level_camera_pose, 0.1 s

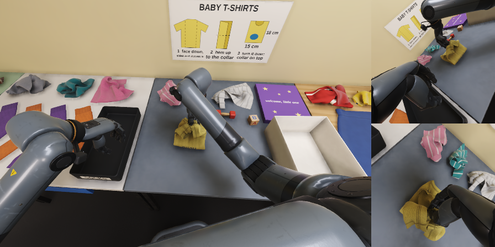R 25 559 423, -7 83 -55, 10 55 83, 0, tips 16 44 121, 25 58 124, 6 57 123, -13 54 121. L -237 461 266, 1 100 0, -47 0 -88, 36, tips 16 -20 124, 26 -72 125, 6 -73 125, -15 -73 121. Base. Head -14 53. Camera 663, 0 79 61, 100 0 0
R506640356493583445510555583000t500500500i500500500m500500500r500500500 L441615317501600500453500412036t500500500i500500500m500500500r500500500 B500500500 E500500

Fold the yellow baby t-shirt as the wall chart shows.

R507642359493582443511557581000t505522488i499483493m500493497 Li500501500m500501500
